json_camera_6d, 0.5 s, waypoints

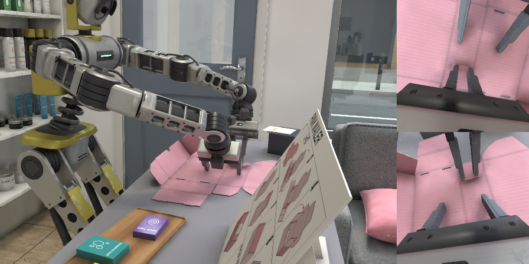R 72 106 1105, 15 56 81, 97 9 -24, 84. L 118 85 1167, -13 98 -12, -96 -9 25, 21. Base. Camera 392, 3 -97 -25
{"right": {"position": [0.072, 0.106, 1.105], "rotation": [0.211, -0.823, 0.528, 0.966, 0.092, -0.243], "gripper": 0.084}, "left": {"position": [0.118, 0.085, 1.167], "rotation": [-0.234, -0.149, -0.961, -0.964, -0.095, 0.250], "gripper": 0.021}, "base": [0.000, 0.000, 0.000]}

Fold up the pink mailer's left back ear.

{"right": {"position": [0.070, 0.122, 1.110], "rotation": [0.211, -0.811, 0.546, 0.966, 0.089, -0.241], "gripper": 0.084}, "left": {"position": [0.088, 0.084, 1.150], "rotation": [-0.210, -0.306, -0.929, -0.963, -0.098, 0.250], "gripper": 0.091}, "base": [0.000, 0.000, 0.000]}
